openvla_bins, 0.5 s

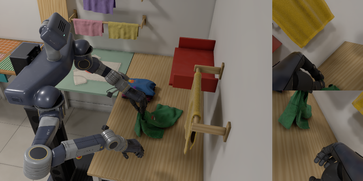R -24 319 1257, 0 77 64, 84 -35 42, 33, tips 15 24 124, 21 71 125, 4 72 125, -13 73 122, -28 75 109. L 29 110 1368, 31 82 49, -84 -1 55, 0, tips 16 -35 125, 21 -49 125, 8 -49 127, -13 -47 122, -28 -49 109. Base. Camera 1982, 0 -77 -64

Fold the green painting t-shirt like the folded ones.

163 123 159 128 79 86 95 128 128 128 128 128 128 128 128 128 128 128 128 128 128 128 110 132 139 135 138 150 0 128 128 128 128 128 128 128 128 128 128 128 128 128 128 128 128 128 128
